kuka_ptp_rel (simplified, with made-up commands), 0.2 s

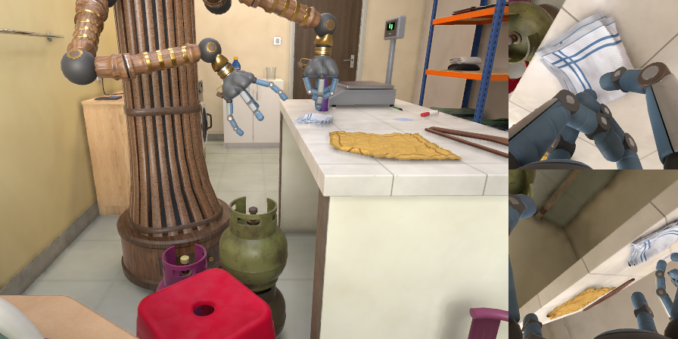R joints 25 53 -94 112 40 -64 21, 567 213 870, 27 57 -78, 31 72 62, 180, tips 0 -98 179, 146 0 157, 0 101 180, -143 0 160. L joints -27 92 109 108 -86 -73 -113, 597 442 892, -2 -3 -100, -85 53 0, 12, tips 0 25 175, -26 0 111, 0 -7 177, 16 0 142. Torso joints 336. Camera 1688 -355 1072, -86 41 -31, 44 90 0

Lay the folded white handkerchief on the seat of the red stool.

R: PTP_REL {A1 4.31, A2 -4.30, A3 -2.87, A4 0.70, A5 -5.33, A6 6.52, A7 -1.14}
R: GRIP(167.1)
R: SET_thumb({thumb_x 0.0, thumb_y 3.7, thumb_z -0.8})
R: SET_middle({middle_x 0.0, middle_y -6.8, middle_z -0.8})
L: PTP_REL {A1 2.81, A2 0.04, A3 0.14, A4 -3.39, A5 -2.51, A6 -3.16, A7 -1.25}
L: GRIP(11.8)
